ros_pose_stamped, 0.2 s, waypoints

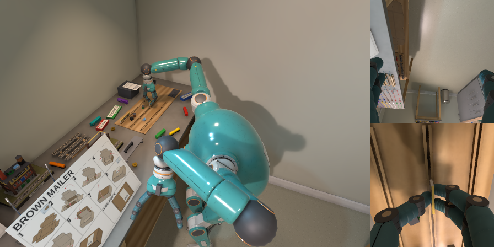R 381 -530 44, -8 4 -100, -90 43 9, 0, tips 0 -7 145, 12 7 146, -12 7 147. L 299 381 207, 12 47 -88, -96 27 1, 126, tips 0 75 145, 12 -74 147, -12 -74 147. Base. Camera 273 717 866, -9 -77 -63, -100 6 6
right_pose: {position: {x: 0.3811, y: -0.5300, z: 0.0440}, orientation: {x: 0.533, y: -0.845, z: -0.040, w: 0.024}}
right_gripper: {position: 0.0000}
right_thumb: {thumb_x: 0.0000, thumb_y: -0.0069, thumb_z: 0.1448}
right_index: {index_x: 0.0115, index_y: 0.0071, index_z: 0.1460}
right_middle: {middle_x: -0.0115, middle_y: 0.0065, middle_z: 0.1467}
left_pose: {position: {x: 0.2992, y: 0.3813, z: 0.2074}, orientation: {x: -0.586, y: 0.771, z: 0.154, w: 0.195}}
left_gripper: {position: 0.1261}
left_thumb: {thumb_x: 0.0000, thumb_y: 0.0752, thumb_z: 0.1454}
left_index: {index_x: 0.0115, index_y: -0.0741, index_z: 0.1465}
left_middle: {middle_x: -0.0115, middle_y: -0.0741, middle_z: 0.1465}
base: {forward: 0.0000, left: 0.0000, turn_left: 0.000}

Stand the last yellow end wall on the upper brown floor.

right_pose: {position: {x: 0.3909, y: -0.5119, z: 0.0721}, orientation: {x: 0.528, y: -0.848, z: -0.040, w: 0.023}}
right_thumb: {thumb_x: 0.0000, thumb_y: 0.0180, thumb_z: 0.1293}
right_index: {index_x: 0.0115, index_y: -0.0122, index_z: 0.1357}
right_middle: {middle_x: -0.0115, middle_y: -0.0158, middle_z: 0.1348}
left_pose: {position: {x: 0.2991, y: 0.3815, z: 0.2074}, orientation: {x: -0.586, y: 0.771, z: 0.154, w: 0.195}}
base: {forward: -0.0001, left: -0.0001, turn_left: 0.000}
